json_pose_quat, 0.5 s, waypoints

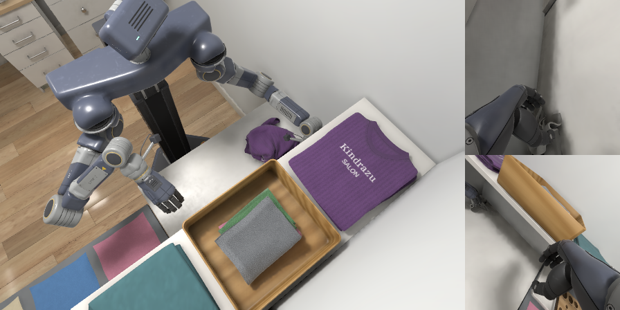R 396 -152 374, 17 4 -98, 95 26 17, 40, tips 15 20 124, 21 75 125, 4 74 125, -13 75 122, -27 77 109. L 579 389 109, 31 28 -91, -67 74 0, 56, tips 15 -12 124, 21 -82 125, 4 -82 125, -12 -83 122, -27 -84 109. Base. Camera 689 -119 1286, -30 21 -93, 58 81 0
{"right": {"position": [0.396, -0.152, 0.374], "rotation": [0.054, 0.606, 0.791, 0.069], "gripper": 0.040, "thumb": [0.015, 0.020, 0.124], "index": [0.021, 0.075, 0.125], "middle": [0.004, 0.074, 0.125], "ring": [-0.013, 0.075, 0.122], "little": [-0.027, 0.077, 0.109]}, "left": {"position": [0.579, 0.389, 0.109], "rotation": [0.198, -0.350, 0.912, 0.078], "gripper": 0.056, "thumb": [0.015, -0.012, 0.124], "index": [0.021, -0.082, 0.125], "middle": [0.004, -0.082, 0.125], "ring": [-0.012, -0.083, 0.122], "little": [-0.027, -0.084, 0.109]}, "base": [0.000, 0.000, 0.000]}

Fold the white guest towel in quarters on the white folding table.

{"right": {"position": [0.397, -0.152, 0.374], "rotation": [0.053, 0.606, 0.791, 0.068]}, "left": {"position": [0.617, 0.417, 0.089], "rotation": [0.200, -0.350, 0.912, 0.078], "gripper": 0.055, "ring": [-0.012, -0.082, 0.122]}}
